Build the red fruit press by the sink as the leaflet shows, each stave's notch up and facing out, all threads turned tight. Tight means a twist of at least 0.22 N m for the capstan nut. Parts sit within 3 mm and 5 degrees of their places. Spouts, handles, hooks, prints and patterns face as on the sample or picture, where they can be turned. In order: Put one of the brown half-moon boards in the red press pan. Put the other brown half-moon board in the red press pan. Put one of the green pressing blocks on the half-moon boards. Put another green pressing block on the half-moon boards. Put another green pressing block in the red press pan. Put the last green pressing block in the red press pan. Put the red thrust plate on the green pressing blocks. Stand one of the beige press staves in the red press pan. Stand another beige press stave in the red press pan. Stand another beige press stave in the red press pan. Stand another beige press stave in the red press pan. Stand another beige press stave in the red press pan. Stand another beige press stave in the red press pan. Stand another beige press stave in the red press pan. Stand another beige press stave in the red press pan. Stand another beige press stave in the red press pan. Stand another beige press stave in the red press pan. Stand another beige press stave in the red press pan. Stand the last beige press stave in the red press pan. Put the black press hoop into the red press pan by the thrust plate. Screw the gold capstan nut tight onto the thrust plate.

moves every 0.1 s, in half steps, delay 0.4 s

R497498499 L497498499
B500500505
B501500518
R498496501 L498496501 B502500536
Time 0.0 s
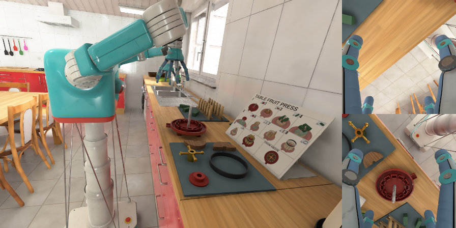C519 R502516440499600500476500597126t500427623i572500623m500572623r428500623e493474370 L495534541501600499525499403126t500573623i573500623m500427623r427500623e438491587

R497496503 L497496503 B503501552
L497498503 B503503561
B504504565
R501498502 B504506562
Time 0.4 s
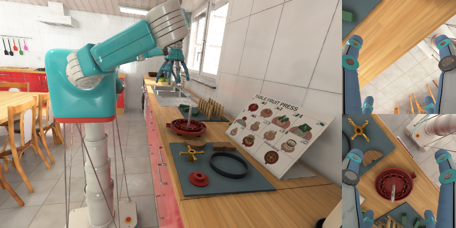C519 R503516443499600500472500596126t500427623i572500623m500572623r428500623e494474371 L492534544500600500528500404126t500573623i573500623m500427623r427500623e436491588

B504509552
R500498500 L500498500 B503511537
B502513521
R498498494
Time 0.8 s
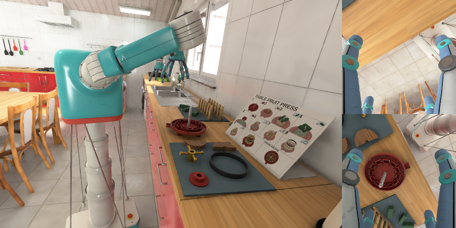C519 R506516462499600499455500589126t500427623i572500623m500572623r428500623e510474388 L476534559501600500545499411126t500573623i573500623m500427623r427500623e415491591

R495496493 L498494494
hold
hold
hold
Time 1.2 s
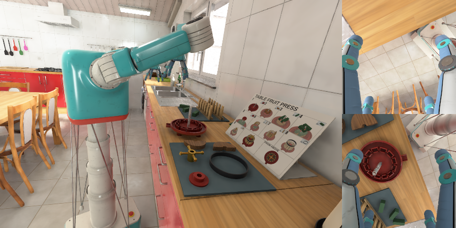C519 R507516471499600499447500585126t500427623i572500623m500572623r428500623e519474401 L469534565500600499553499415126t500573623i573500623m500427623r427500623e401491591

hold
hold
hold
hold
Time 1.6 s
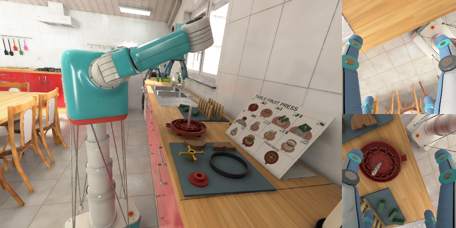C519 R506516471499600499447500585126t500427623i572500623m500572623r428500623e519474401 L468534565500600500554499416126t500573623i573500623m500427623r427500623e400491590

L500500500
Ri501500500r499500500 L497496499 B500500500
Ri506500497r494500497
Ri512500494r488500494
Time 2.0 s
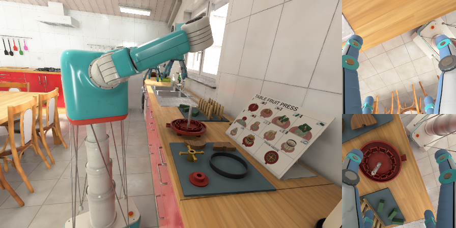C519 R506516471499600499446500584126t500427623i572500623m500572623r428500623e519474401 L467533565501600500554499416126t500573623i573500623m500427623r427500623e400491590

R499496498i515500491r485500491 L499498498
Ri515500491r485500491 L504500500
Ri513500491r487500491
Ri509500493r491500493 L497496497
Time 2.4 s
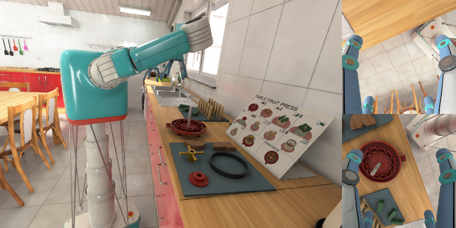C519 R505516471500600499446500584126t500427623i575500622m500572623r425500622e519474401 L466533564501600500554499416126t500573623i573500623m500427623r427500623e398491590

hold
Ri502500498r498500498
R502502495500502500500t500507500m500494500
R504510488502504499500t500512500m500488500
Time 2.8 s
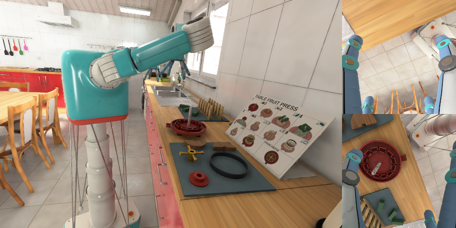C519 R506516471499600499446500584126t500427623i593500612m500572623r407500612e519474401 L467534565500600500554499416126t500573623i573500623m500427623r427500623e399491590

R512524474501508497500t500511500m500489500
R523548457502514495500t500509499m500490499
R533572445504520494500t500507500m500490500 L498498501
R537584437504526494500t500505500m500489500 L498498501
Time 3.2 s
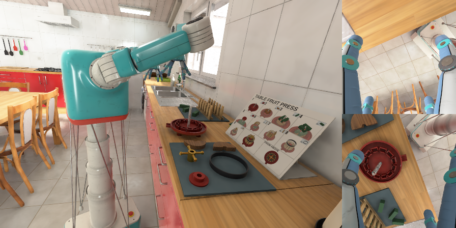C519 R507517471499600499447500585124t500431624i593500611m500569624r407500611e519474401 L468534565501600500554499416126t500573623i573500623m500427623r427500623e400491590

R540586434504530492500t500505500m500488500
R539588432505532490500t500506500m500490500
R539590432505532490500t500507500m500496500e486530428
R540588434503532490500t500508500m500497500e484526440
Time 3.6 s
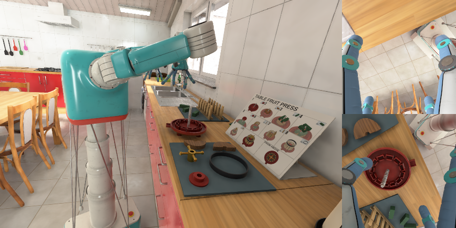C519 R512529462503600502458500591099t500443623i594500611m500555623r406500611e521479391 L467534565501600500554499416126t500573623i573500623m500427623r427500623e400491590

R540588434503532490500t500499500m500498500
R538590435501532491500t500504500i501500499m500485498r499500499
R535586440501528491500t500501500i502500498m500499500r498500498
R528580454501524491500t500504500
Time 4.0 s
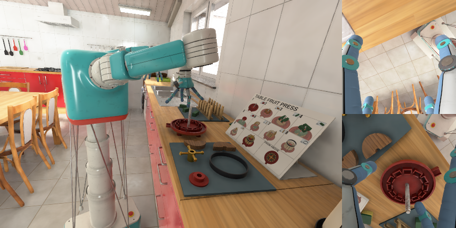C519 R521549447510599503480499598082t500450623i594500611m500546623r406500611e519487375 L467533565501600500554499416126t500573623i573500623m500427623r427500623e400491590

R518574468500520494500t500503500i503500497r497500497
R512568481500514496500
R507560489500510496500
R502548495
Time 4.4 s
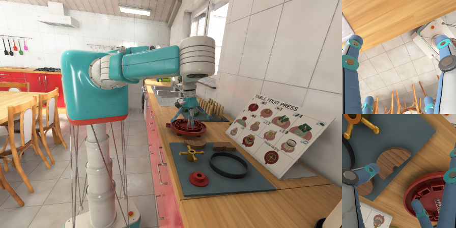C519 R529568434517598501502499600072t500454623i593500611m500539623r407500611e516494365 L467533565501600500554499416126t500573623i573500623m500427623r427500623e400491590

R499534496
R497516499
hold
hold
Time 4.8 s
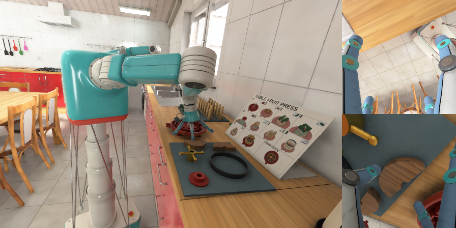C519 R532582430521598499512498599074t500456623i593500611m500544623r407500611e517500364 L467534565501600500554499416126t500573623i573500623m500427623r427500623e400491590

hold
hold
hold
R499494498
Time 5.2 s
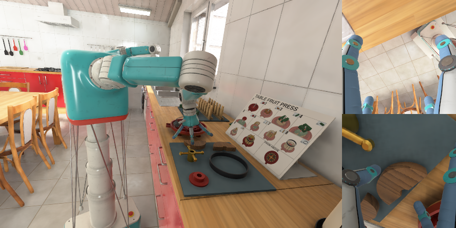C519 R532586430521598499512498599074t500456623i593500611m500544623r407500611e517503365 L467534565501600500554499416126t500573623i573500623m500427623r427500623e400491590

hold
hold
hold
R498508501t500505500m500495500
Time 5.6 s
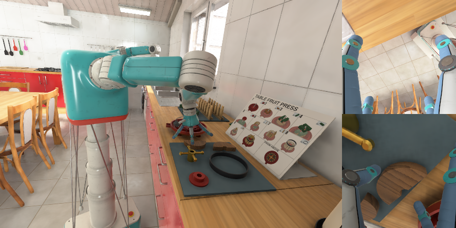C519 R532586430521598499512498599074t500456623i593500611m500544623r407500611e517503365 L467534565501600500554499416126t500573623i573500623m500427623r427500623e400491590

R498520501
R499526498t500505500m500495500e506508511
R499526498t500505500m500495500
R498518501t500505500m500495500
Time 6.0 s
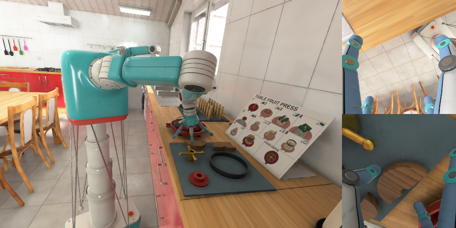C519 R532586430521598499512498599074t500456623i593500611m500544623r407500611e517503364 L467534565501600500554499416126t500573623i573500623m500427623r427500623e400491590

R498512501t500505500m500495500
R499504498t500506500m500494500
Rt500506500m500494500
Rt500506500m500494500
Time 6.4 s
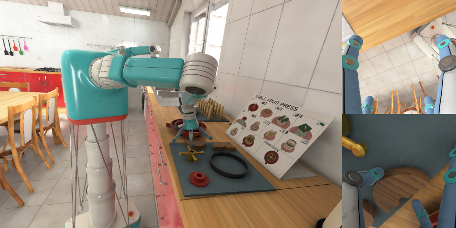C519 R532591430521598499512498599061t500463623i593500611m500538623r407500611e518505366 L467534565501600500554499416126t500573623i573500623m500427623r427500623e400491590

Rt500501500m500494500
Rt500507498i502500498m500490497r498500498
Rt500514494i499500500m500480492r500500499
Rt500521491i497500502m500473487r503500502
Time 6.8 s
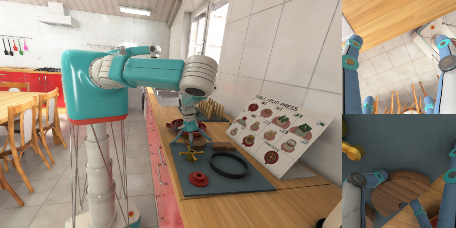C519 R532593430521598499512498599050t500469624i593500611m500532624r407500611e519506367 L467534565501600500554499416126t500573623i573500623m500427623r427500623e400491590

R500494500i496500503m500474488r504500503
R501474502t500520492i497500502m500473488r504500503
R505452507500496500500i498500501
R517442522501466497500r501500500
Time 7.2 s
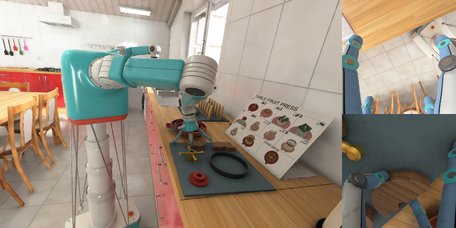C519 R532593430521598499512498599046t500470623i591500613m500530623r409500613e519506367 L467534565501600500554499416126t500573623i573500623m500427623r427500623e400491590

R528442536503432497500
R538456546505412496500
R542472551507406495500i503500498r498500499
R542482555508406497500
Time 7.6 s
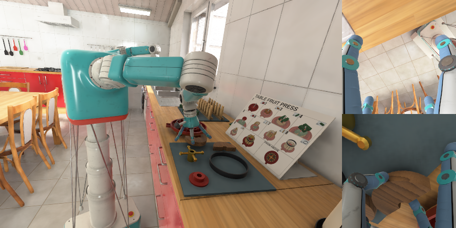C519 R533587431521598500508498600045t500471623i583500619m500530623r415500618e518503366 L467534565501600500554499416126t500573623i573500623m500427623r427500623e400491590

R538486556508408499500
R532490563506406500500
R526492571506408500500e525520557
R515496582506428500500e528518575
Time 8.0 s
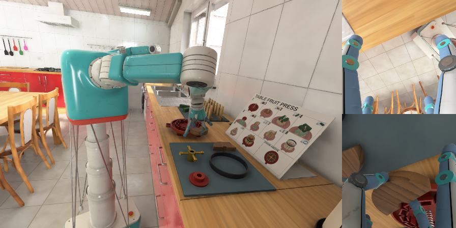C519 R541579442517597517447494584045t500471623i582500620m500530623r418500619e518500366 L467534565501600500554499416126t500573623i573500623m500427623r427500623e400491590

R505498590504454500500e525524578
R492502582502476499500e518520572
R482502566
R472502540
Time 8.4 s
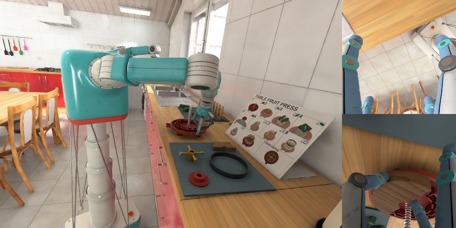C519 R548577457500596529406490533045t500471623i582500619m500530623r415500618e522503375 L467533565501600500554499416126t500573623i573500623m500427623r427500623e400491590

R468500516
R477500502
hold
R497496499
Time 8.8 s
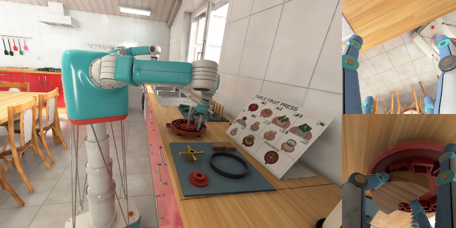C519 R546579473495595530402490518045t500471623i582500619m500530623r415500618e526507390 L467534565501600500554499416126t500573623i573500623m500427623r427500623e400491590

hold
hold
R495496498500502500500
R490496497
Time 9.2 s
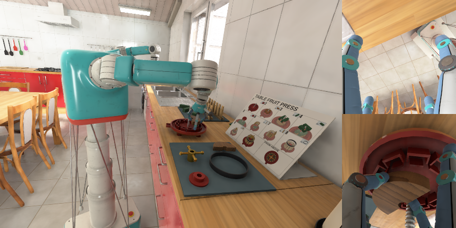C519 R542579474496595530402490519045t500471623i583500619m500530623r415500618e526507391 L467534565501600500554499416126t500573623i573500623m500427623r427500623e400491590

R486496497500502500500
R486496497
R489498498500502500500
R493504498
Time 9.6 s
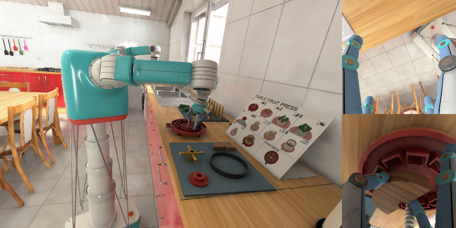C519 R542579474496595530402490519045t500471623i583500619m500530623r415500618e526507391 L467534565501600500554499416126t500573623i573500623m500427623r427500623e400491590

R497508499
R499510498
R499508498
R497508499
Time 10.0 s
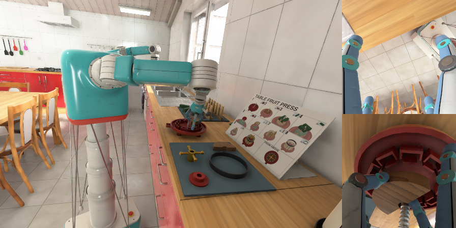C519 R539579474496595530403490521045t500471623i583500619m500530623r415500618e526506390 L467534565501600500554499416126t500573623i573500623m500427623r427500623e400491590

R497508499
R497508499
R499508498
R499512498
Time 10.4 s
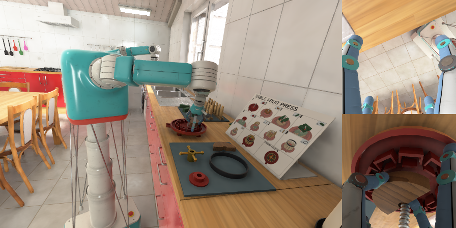C519 R540582474496595530403490521045t500471623i583500619m500530623r415500618e526508391 L467534565501600500554499416126t500573623i573500623m500427623r427500623e400491590

hold
R499496496
hold
hold
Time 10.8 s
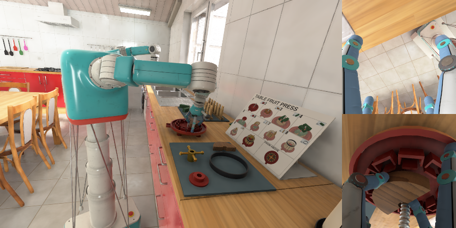C519 R539583474496596529403490521045t500471623i584500618m500530623r415500618e526508391 L467534565501600500554499416126t500573623i573500623m500427623r427500623e400491590

hold
hold
hold
R499488496
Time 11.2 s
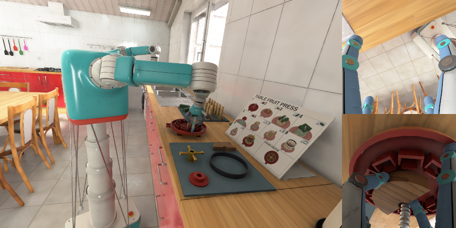C519 R540583474496596529403490521045t500471623i583500619m500530623r415500618e526508392 L467534565500600500554499416126t500573623i573500623m500427623r427500623e400491590

R497480497
R497480499
hold
hold
hold
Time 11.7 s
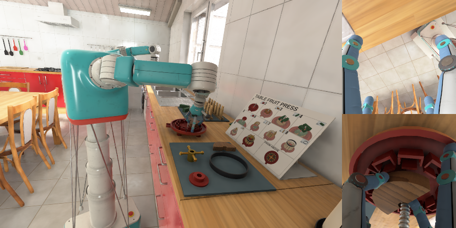C519 R539582474496596529403490521045t500471623i583500619m500530623r415500618e526508391 L467534565501600500554499416126t500573623i573500623m500427623r427500623e400491590

R500498500
R500500500502502499500
R500504500
R499506498
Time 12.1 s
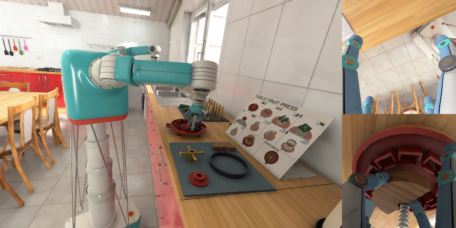C519 R539580474496595530403490521045t500471623i583500619m500530623r415500618e526507390 L467534565501600500554499416126t500573623i573500623m500427623r427500623e400491590

R497508499
R498508501
R498508501
R499510498
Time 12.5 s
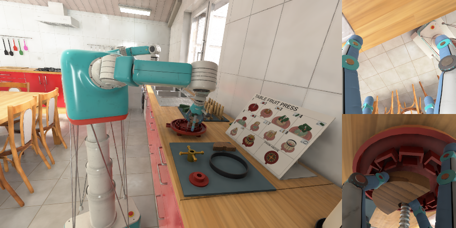C519 R540581474497595530403490521045t500471623i583500619m500530623r415500618e526508390 L467534565501600500554499416126t500573623i573500623m500427623r427500623e400491590

R499512496
R499498498
R499496496
hold
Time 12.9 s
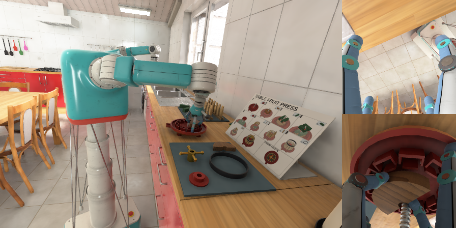C519 R540583474497595530403490521045t500471623i584500618m500530623r415500618e526509391 L467534565501600500554499416126t500573623i573500623m500427623r427500623e400491590

hold
hold
hold
R499488496
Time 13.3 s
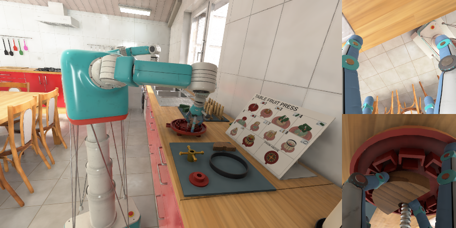C519 R540583474496596529403490522045t500471623i584500618m500530623r415500618e526509391 L467534565501600500554499416126t500573623i573500623m500427623r427500623e400491590

R499480496
R497482499
hold
hold
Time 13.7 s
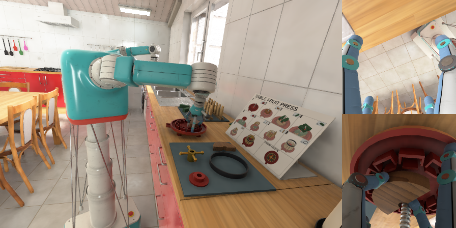C519 R540583474497595530403490522045t500471623i583500619m500530623r415500618e526509391 L467534565501600500554499416126t500573623i573500623m500427623r427500623e400491590

R500496500
hold
R499498498
R497500499
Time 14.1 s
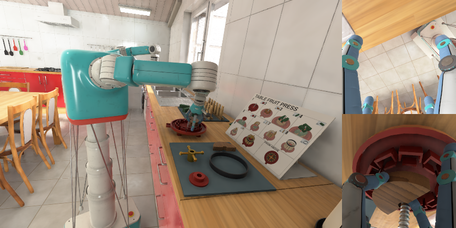C519 R539581474497595530403490521045t500471623i583500619m500530623r415500618e526508390 L467534565501600500554499416126t500573623i573500623m500427623r427500623e400491590

R497504499
R497508499
R499510498
R499508498
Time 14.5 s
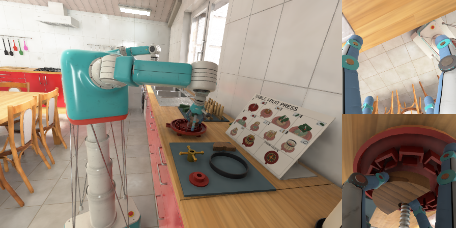C519 R540581474497595530403490521045t500471623i583500619m500530623r415500618e526508390 L467534565501600500554499416126t500573623i573500623m500427623r427500623e400491590

R497508499
R499512498
R499512496
R499496496
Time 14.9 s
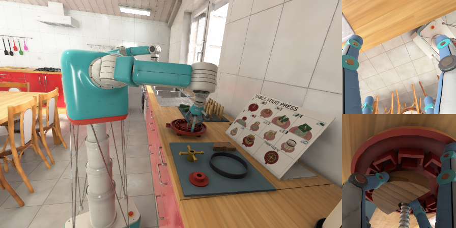C519 R540583474497595530403490521045t500471623i583500619m500530623r415500618e526509390 L467534565501600500554499416126t500573623i573500623m500427623r427500623e400491590

hold
hold
hold
hold
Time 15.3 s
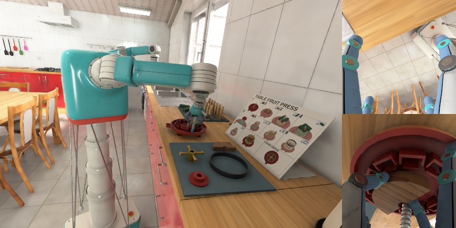C519 R540583474497596529403490522045t500471623i585500618m500530623r415500618e526509391 L467534565501600500554499416126t500573623i573500623m500427623r427500623e400491590

hold
R499498498498498501500
R500498500489496504500
R499500503481496507500
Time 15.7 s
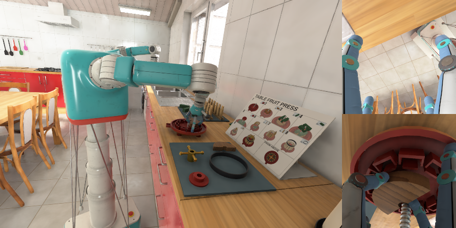C519 R540583474497595530403490522045t500471623i583500619m500530623r415500618e526509391 L467534565501600500554499416126t500573623i573500623m500427623r427500623e400491590

R498502505485496506500
R499504503
R499506498
hold
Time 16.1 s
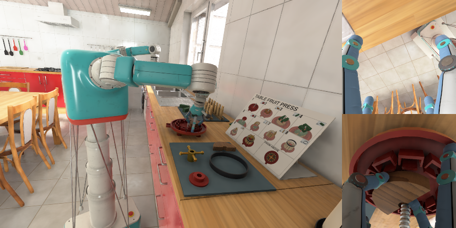C519 R540583474495596526403489521045t500471623i583500619m500530623r415500618e527509393 L467534565501600500554499416126t500573623i573500623m500427623r427500623e400491590

hold
hold
hold
Rt500513496m500481493
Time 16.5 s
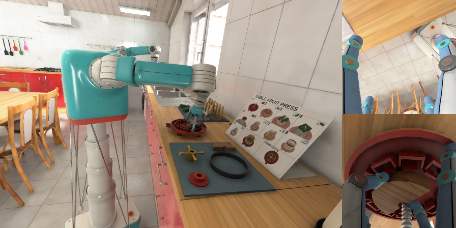C519 R540585474492598520403488520045t500471623i583500619m500530623r415500618e527510397 L467534565501600500554499416126t500573623i573500623m500427623r427500623e400491590

R497496499t500503499i501500500m500495499
Rt500499500m500501500
Rt500498500m500502500
R497494499t500497500m500503500
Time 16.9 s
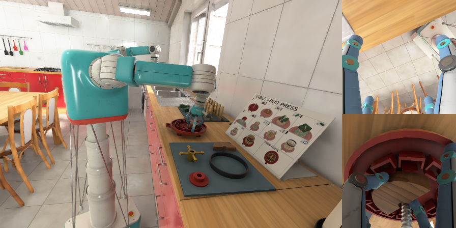C519 R540585474492598520403488520045t500471623i583500619m500530623r415500618e527510397 L467534565501600500554499416126t500573623i573500623m500427623r427500623e400491590

R497488499t500495500i502500499m500505500r499500499
R500472500t500494500i507500495m500506500r495500496
R499456498i508500494r495500497
R497448499i505500496r489500492
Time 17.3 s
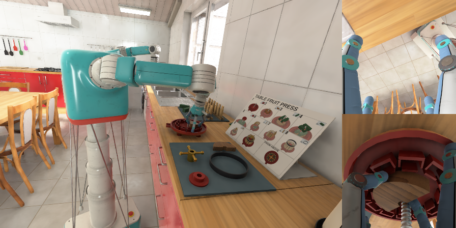C519 R540585474492598520403488520049t500469623i584500618m500532623r415500618e527510397 L467534565501600500554499416126t500573623i573500623m500427623r427500623e400491590

R497452499t500499500r491500493
R497470499i504500497r495500496
R499488498r496500496
Ri508500493r497500497
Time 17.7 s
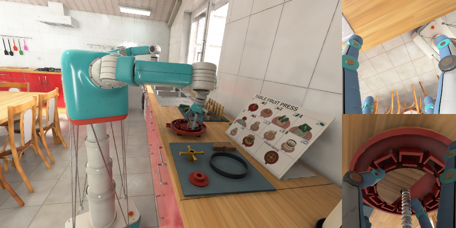C519 R540580474492598520403488520060t500463623i588500615m500537623r415500617e527508396 L467534565501600500554499416126t500573623i573500623m500427623r427500623e400491590

Ri506500495
R499498498500502500500t500496500i503500497m500504500
R504500488500508500500t500494500i503500497m500506500
R515502471499518498500
